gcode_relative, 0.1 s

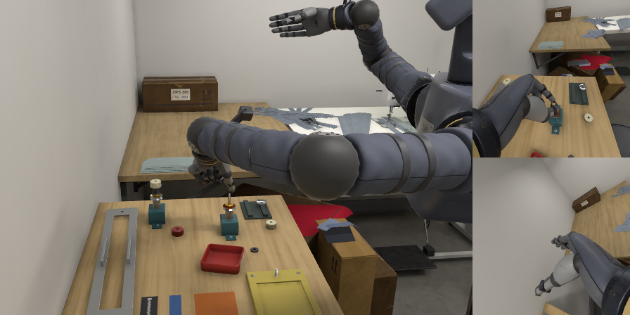R 462 -292 462, 91 37 -17, 37 -93 -4, 96, tips 15 -12 123, 21 106 124, 4 106 125, -13 107 122, -28 104 102. L 537 53 120, -37 -33 -87, -66 75 -1, 2, tips 15 -34 125, 16 -60 125, 6 -44 68, -10 -40 60, -21 -40 54. Base. Camera 345 1055 545, 16 -93 -33, -98 -17 1

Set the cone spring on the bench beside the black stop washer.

T2 G91 G1 X-5.4 Y1.8 Z4.7 A0.0 B0.0 C0.0 S0.0
